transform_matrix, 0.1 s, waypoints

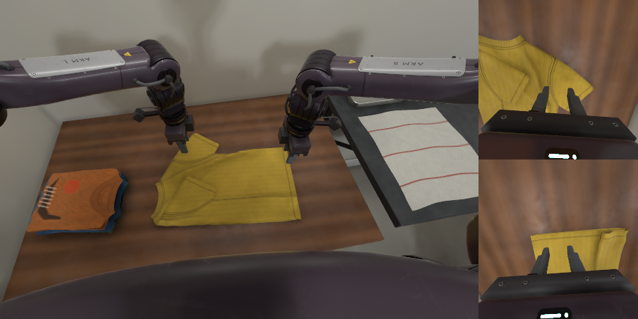R 472 -188 80, 1 0 -100, -100 2 -1, 35. L 537 132 80, 0 0 -100, 100 -2 0, 36. Base. Camera 126 -6 633, 52 -4 -85, -8 -100 0
right matrix: -0.018 -1.000 0.008 0.472 -1.000 0.018 0.003 -0.188 -0.003 -0.008 -1.000 0.080; gripper: 0.035
left matrix: 0.017 1.000 0.003 0.537 1.000 -0.017 0.003 0.132 0.003 0.003 -1.000 0.080; gripper: 0.036
base: 0.000 0.000 0.000

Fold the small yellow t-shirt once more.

right matrix: -0.019 -1.000 0.013 0.489 -1.000 0.019 0.003 -0.188 -0.003 -0.013 -1.000 0.077
left matrix: 0.016 1.000 0.008 0.564 1.000 -0.017 0.003 0.126 0.003 0.008 -1.000 0.078
base: 0.000 0.000 0.001
